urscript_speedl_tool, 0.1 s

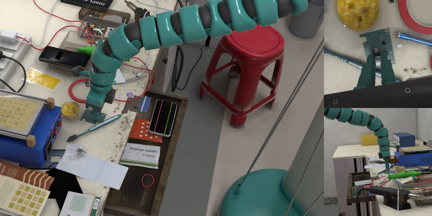R -84 1115 1028, -8 100 2, 23 0 97, 11. Camera 1139, 8 72 69, 99 -11 0

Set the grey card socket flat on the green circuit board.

speedl(in_tool([-0.010, -0.007, -0.007, 0.00, 0.00, 0.00]), a=5)
rq_move(234)
